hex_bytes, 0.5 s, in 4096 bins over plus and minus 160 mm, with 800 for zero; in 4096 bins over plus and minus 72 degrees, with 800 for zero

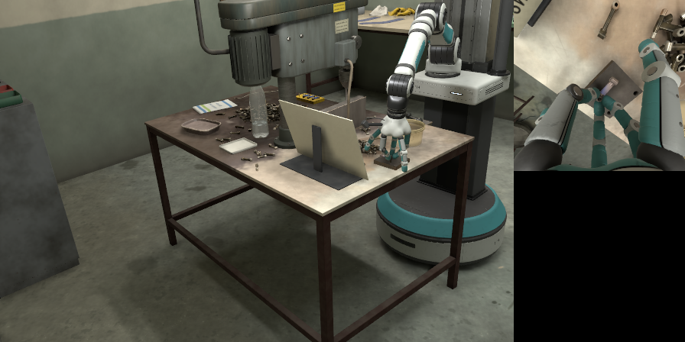R 402 687 1507, -5 99 11, 86 -1 51, 6, tips 0 -12 146, 89 -29 145, 6 9 146, -7 8 145, -89 -29 145. Base. Camera 728, -4 42 91, 100 9 0

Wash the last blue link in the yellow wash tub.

7F08038A98007E97FFFFF800800800800800800800800800800800800800800800800800800
